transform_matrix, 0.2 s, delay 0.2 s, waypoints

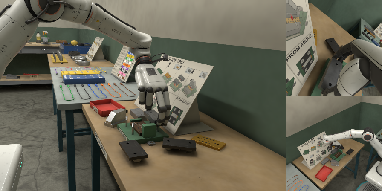R 653 172 74, 1 1 -100, 6 -100 -1, 101, tips 22 6 177, 33 129 178, 9 129 178, -14 58 83, -30 58 75. Base. Camera 316 -655 389, 32 91 -26, 95 -32 4
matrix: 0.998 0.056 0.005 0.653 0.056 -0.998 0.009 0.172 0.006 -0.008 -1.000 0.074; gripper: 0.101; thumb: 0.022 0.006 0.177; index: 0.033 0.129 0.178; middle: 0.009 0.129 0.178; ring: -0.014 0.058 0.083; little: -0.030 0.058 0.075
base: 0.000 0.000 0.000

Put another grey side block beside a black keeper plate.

matrix: 0.998 0.062 -0.006 0.653 0.062 -0.998 0.004 0.172 -0.006 -0.004 -1.000 0.093; gripper: 0.087; thumb: 0.025 0.057 0.170; index: 0.032 0.103 0.177; middle: 0.008 0.103 0.174; ring: -0.014 0.059 0.081; little: -0.030 0.059 0.073
